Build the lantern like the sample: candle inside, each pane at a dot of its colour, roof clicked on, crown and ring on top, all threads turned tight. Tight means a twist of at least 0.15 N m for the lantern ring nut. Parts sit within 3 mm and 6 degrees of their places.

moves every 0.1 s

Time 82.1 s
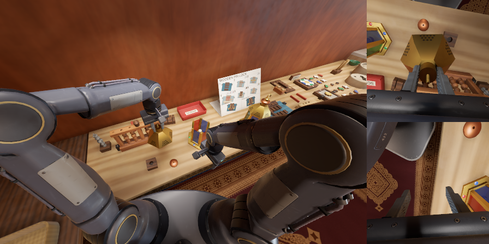C550 R529655312500600500446500584068e544533269 L467626342500600500410500456031e428539280 E500550

B494507454
B495506462
B496505472
B497503482
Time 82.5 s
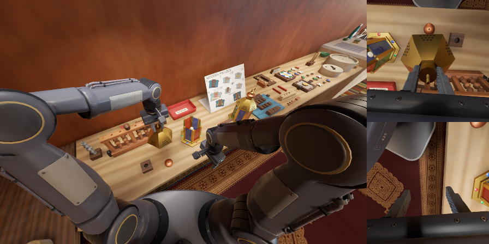C550 R529655312500600500446500584068e544533268 L467626342500600500410500456031e429539280 E500550

B499501492
hold
hold
hold
hold
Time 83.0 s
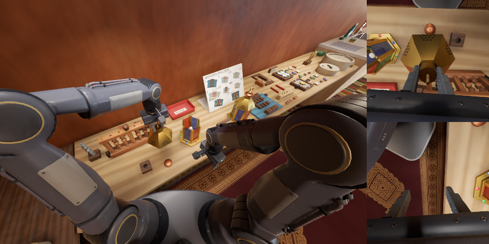C550 R529655312500600500446500584068e544533268 L467626342500600500410500456031e429539280 E500550

L512501508
L525501518
L538502528
L545502534
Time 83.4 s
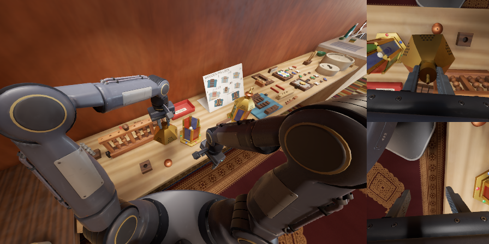C550 R529655312500600500446500584068e544533268 L476626349500600500410500456031e435541289 E500550

L549503537
L550503537
L551503538
L549503536
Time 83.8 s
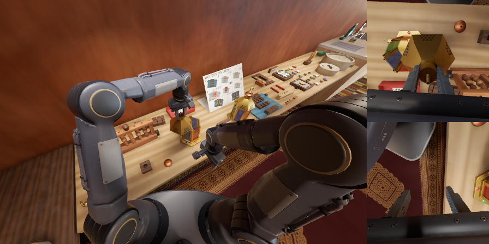C550 R529655312500600500446500584068e544533268 L497627364500600499410499456031e451550305 E500550

L542506531
L531508523
L516506512
hold
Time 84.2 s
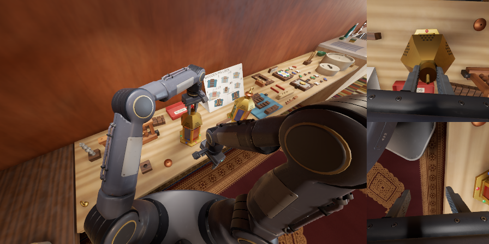C550 R529655312500600500446500584068e544533268 L511630374500600499410500456031e464561313 E500550

hold
hold
hold
hold
L499499500
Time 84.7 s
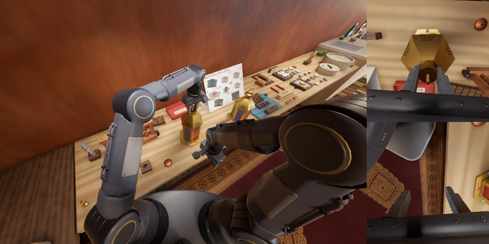C550 R529655312500600500446500584068e544533268 L511630375500600500410500456031e464561313 E500550

hold
hold
hold
L500506499
L500513499
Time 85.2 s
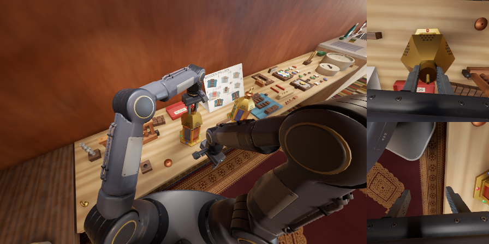C550 R529655312500600500446500584068e544533268 L511631375500600500410500456031e464561314 E500550

L500515499
L500512499
L500507499
hold
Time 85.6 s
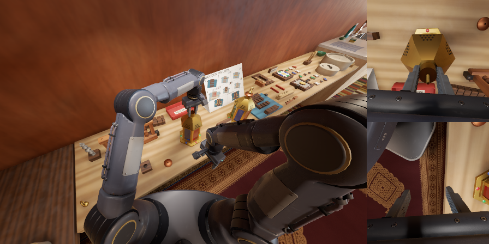C550 R529655312500600500446500584068e544533268 L511635375500600500410500456031e464562315 E500550

hold
L500500498
L500497498
L499496499
hold
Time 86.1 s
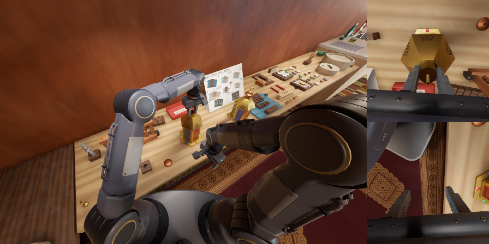C550 R529655312500600500446500584068e544533268 L511634375500600500410500456031e464562314 E500550

L499503499
L500506498
L500505498
hold
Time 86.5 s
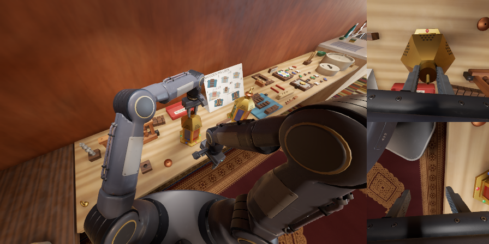C550 R529655312500600500446500584068e544533268 L511636375500600500410500456031e464562314 E500550

hold
L500504499
L500509499
L500510499
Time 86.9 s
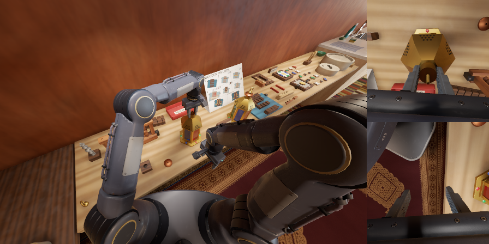C550 R529655312500600500446500584068e544533268 L511637375500600500410500456031e464562315 E500550

L499512500
hold
hold
L499514499
L499516499
hold
hold
L499517499
L499519499
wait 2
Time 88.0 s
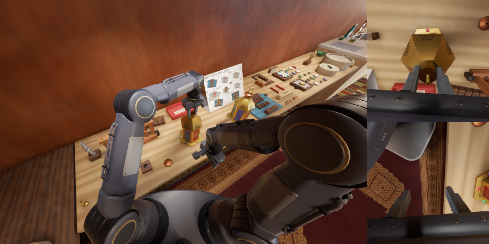C550 R529655312500600500446500584068e544533269 L511637375500600501410501456031e464562315 E500550

L499520499
L499521499
L499522499
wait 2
L499510499
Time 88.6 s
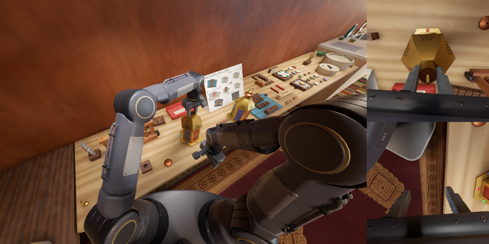C550 R529655312500600500446500584068e544533269 L511637375500600501410500456031e464562315 E500550

L499502499499500500524
L499500499
hold
hold
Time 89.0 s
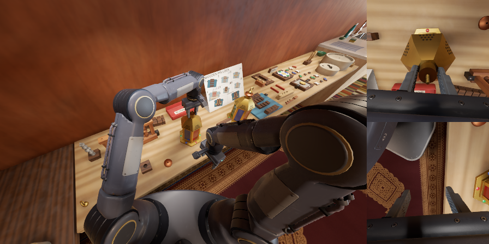C550 R529654312500600500446500584068e544533268 L511637375500600501410500456045e464562314 E500550

hold
hold
hold
hold
L500486499
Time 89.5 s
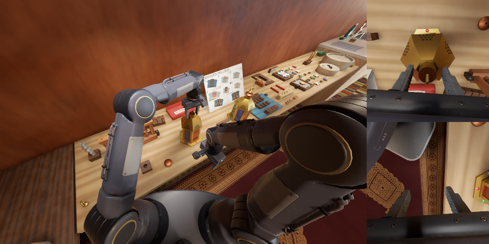C550 R529655312500600500446500584068e544533268 L511637375500600500410500456055e464562314 E500550

L499470498
L492457493
L482455486500499500497
L467474475500498500500e467472477
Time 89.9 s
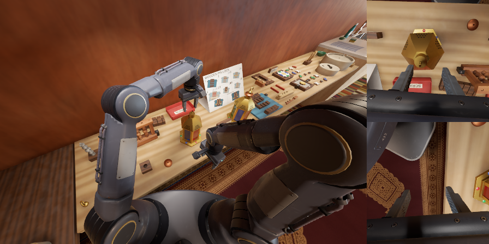C550 R529655312500600500446500584068e544533268 L506619371500600500410501456055e460556310 E500550

L454495465
L447509461499498500500
L449514461499498500496
R498501500 L448517461499498501500
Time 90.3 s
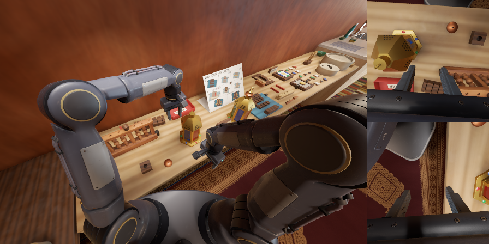C550 R529655312500600500446500584068e544533268 L484623356500600500412500453048e442544296 E500550

R492502501 L448518461500498501500
R477505504 L449519461500498500500
R461509508 L450519462499498500496
R448512512 L450519462499498500500
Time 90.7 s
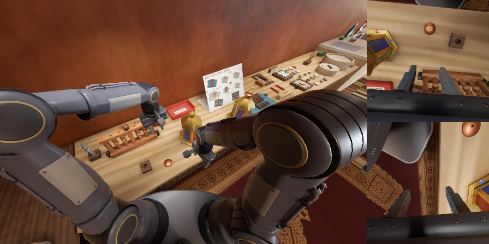C550 R517657315500600500446500584068e537535271 L463630340500600500413500450044e428539281 E500550

R441514513 L450519462500498500500
R439518513 L450519462500498501500
R440521513 L450518462499498501496
R440525514 L449519462499498500500
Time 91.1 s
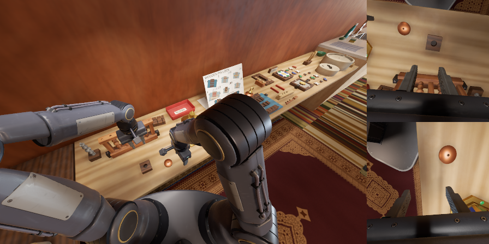C550 R492665321501600500445500584068e517542279 L441638324500600500415500448040e420537264 E500550

R444527512 L451519462500498500500
R454528510 L450519462500498501500
R467527507 L449519461500498501496
R484517504 L451518462499498500500
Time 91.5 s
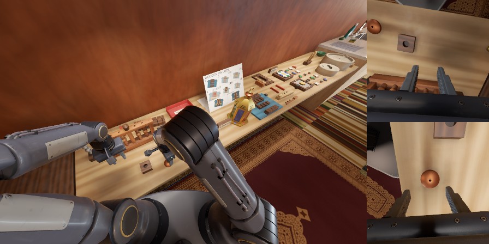C550 R475676325501600500446500584068e501554284 L419646308501600500416501446036e418536250 E500550

L451518462499498500500
L451518463500498501500
R501500500 L451518464500498501496
L456516468500498501500
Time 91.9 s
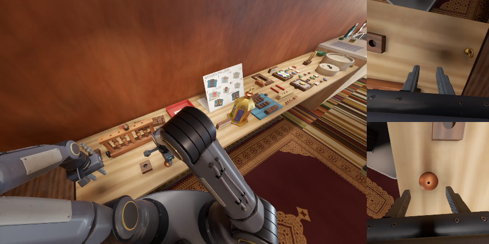C550 R474676325500600500446500584068e500555285 L401653295501600500418501443032e419536246 E500550

L464513474499498501500
L479508484
L492504494
hold
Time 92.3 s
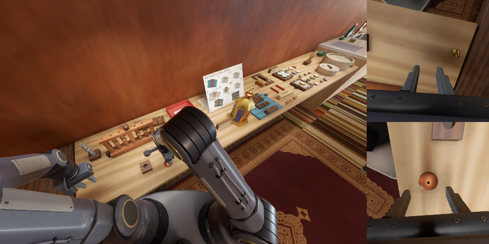C550 R474676325500600500446500584068e500555285 L391656288500600500419500442032e419536249 E500550

hold
hold
hold
R501501500
L502501501
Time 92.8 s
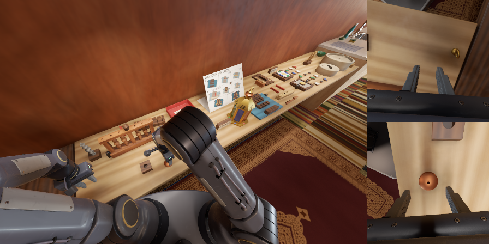C550 R474676325500600500446500584068e500555285 L391656288500600499419500442032e419536249 E500550

hold
hold
hold
R501512500
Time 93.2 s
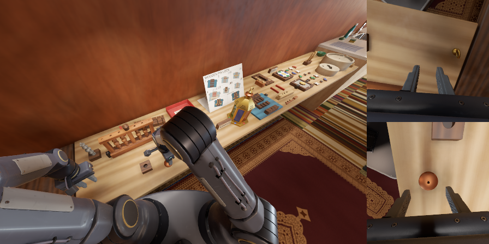C550 R474676325500600500446500584068e500555285 L391656288500600499419500442032e419536249 E500550

R501523501
R501531501
R500531500500500500500
R500526499
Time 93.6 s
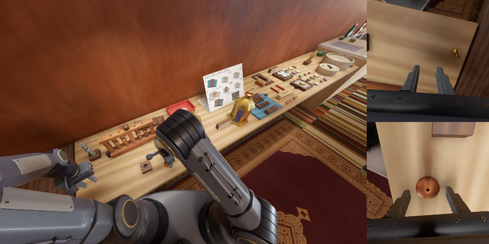C550 R474689325500600500445500584068e496562290 L391656288500600499419500442032e419536249 E500550

R501519499
R501511500
R501506499
hold
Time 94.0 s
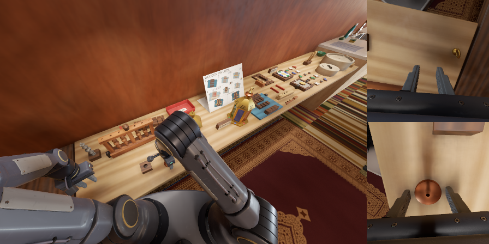C550 R475693325500600500446500584068e494566293 L391656288500600499419500442032e419536249 E500550

hold
R500501500500500500460
R500501500500500500460
R501501500500500500460
R501500500500500500460
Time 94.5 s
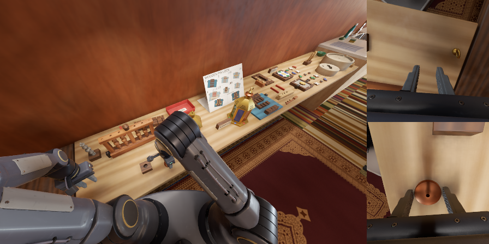C550 R474693326500600500446500584052e494566293 L391656288500600499419500442032e419536249 E500550

R501500499500500500460
R500501499500500500490
R500501499500500500490
R500501500500500500490
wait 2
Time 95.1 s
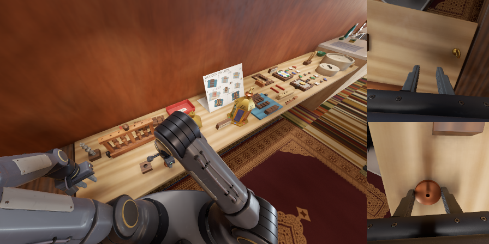C550 R474693326500600500446500584051e494566293 L391656288500600499419500442032e419536249 E500550

hold
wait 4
R501486499 L492508491
R502470500 L481517481
R504453505 L470525471
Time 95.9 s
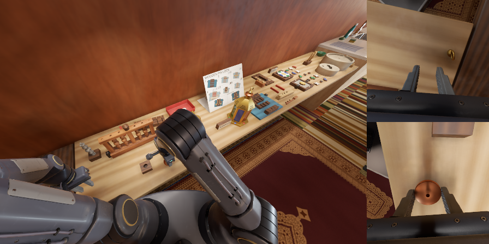C550 R475684326500600500445500584051e496562290 L386661283500600500419500442032e418537253 E500550

R508446511 L465530467
R512443518 L466531467
R516445524 L472528472
R521447530 L483519483
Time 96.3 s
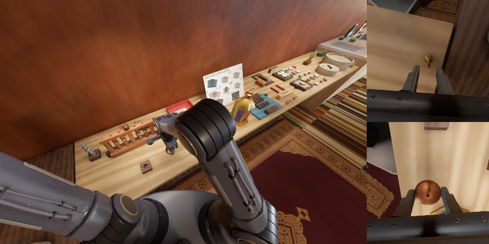C550 R480660334500600500446500584051e508550284 L373673271501600499419500442032e407543267 E500550

R523450532 L494509494
R523452534
R523452535
R523453534
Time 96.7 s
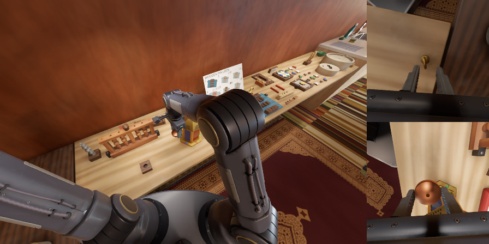C550 R489641347500600500446501584051e518545285 L372674270500600499419500442032e404545268 E500550

R524452535 L501501499
R525456536
R526461538
R525472536
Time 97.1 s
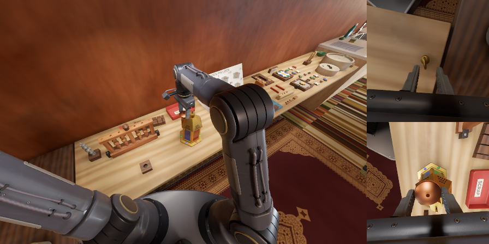C550 R501620365500600500446501584051e525545291 L372674270500600499419500442032e404545268 E500550

R521484531
R512494518
R504499506
hold
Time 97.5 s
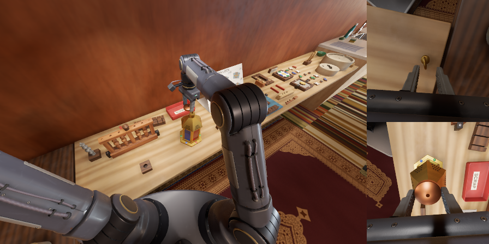C550 R505617371501600500445501584051e526548297 L372674270500600499419500442032e404545268 E500550

hold
L502504502500492500500
L503508504500485500500
R501501499 L502513504500487500500
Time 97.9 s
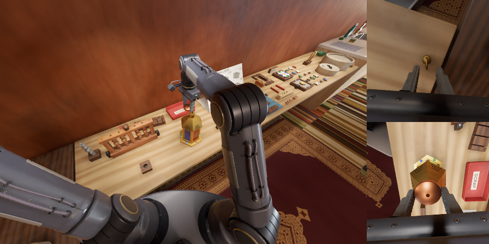C550 R505617371501600500446500584051e526548297 L372676272500600499427500432032e403546269 E500550

L501517502501492500500
L501522501
L501526500
L501522499
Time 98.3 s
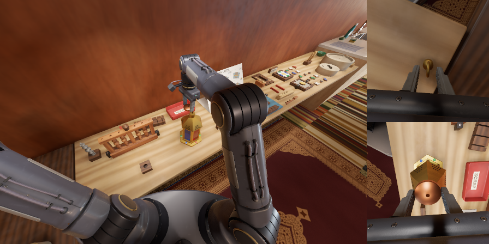C550 R505617371501600500446500584051e526548297 L373686272501600500430500428032e396552273 E500550

L501515499
L501508500
hold
hold
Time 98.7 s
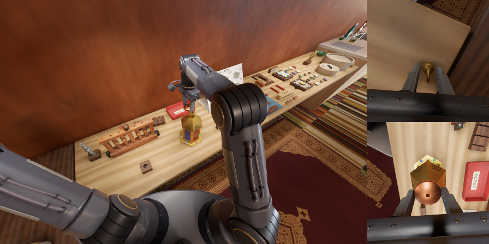C550 R505617371501600500446501584051e526548297 L373688272500600500430500429032e393555273 E500550

L500500499500499500468
hold
hold
hold
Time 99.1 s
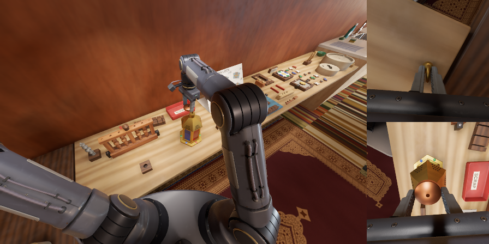C550 R505617371501600500446501584051e526548297 L373688272501600500431500428006e393555273 E500550

hold
hold
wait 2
L501485500
L502469501
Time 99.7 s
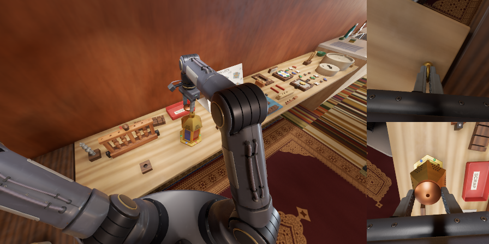C550 R505617371501600500446501584051e527548297 L373686272501600500431500428005e395553273 E500550

R501500499 L509455506500495501500
L516450512500490500500e547465474
L524453519500485500500e544470463
L529464522499481500500e532480458
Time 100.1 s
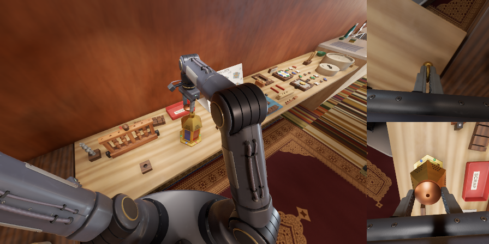C550 R505617371501600500446501584051e526548297 L378667277500600500440500420005e413539263 E500550

L533471526500478499500
L534474527500476500500
L536476528500475500500
L540476532500473500500
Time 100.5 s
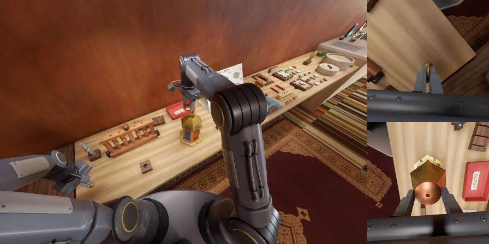C550 R505617371501600500446501584051e526548297 L393655288500600500469500405005e419536246 E500550

L544474536500470499500
L547472538501468499500
L546473537501469500500
L547472537500468500500
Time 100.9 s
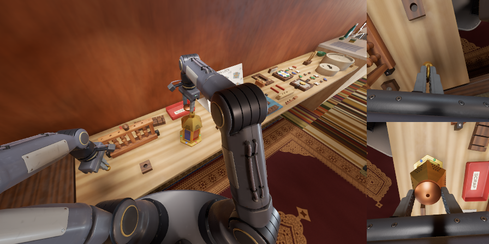C550 R505617371501600500446500584051e526548297 L412643304499600500513500401005e418537242 E500550

L546473537500469499500
L547473537501469499500
L548472538501468499500
L546473537500469499500
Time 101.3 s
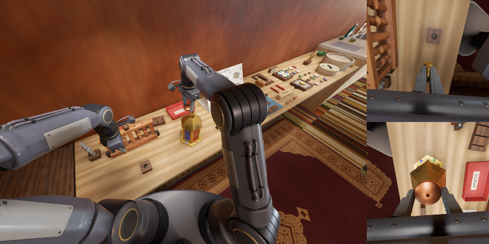C550 R505617371501600500446500584051e526548297 L431631319499600500554500416005e418536251 E500550

L546473537500469499500
L535480527500476500500
L521488516501485500500
L513493510501491500500
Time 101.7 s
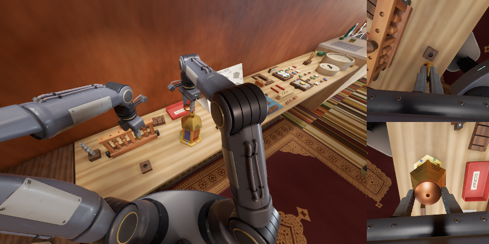C550 R505617371501600500446500584051e526548296 L446622331500600500580500440005e421536262 E500550

L512494509500492500500
L511494509500492500500
L511493509500492500500e512498507
L512494508500492500500e521495505
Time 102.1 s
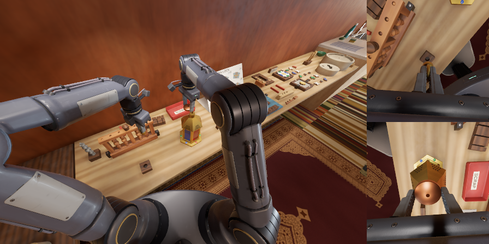C550 R505617371501600500446501584051e526548297 L451619335500600500587500450005e424536267 E500550

L513494508500492500500e528493503
L515491511500490500500e538493504
L518489514501489500500e546494504
L519488515501488500500e550497504
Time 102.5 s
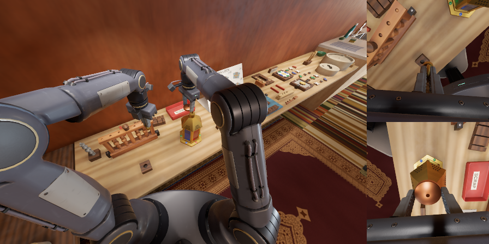C550 R505617371501600500446501584051e526548297 L457615340500600500593500462005e439533268 E500550

L513491510501491500500e535499503
hold
hold
hold
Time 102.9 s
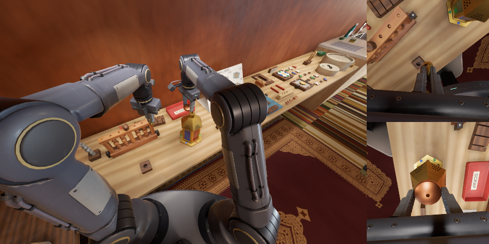C550 R505617371500600500446500584051e526548297 L461613343500600500595500470005e448533269 E500550

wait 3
R500500498 L500501498
hold
L500500498
hold
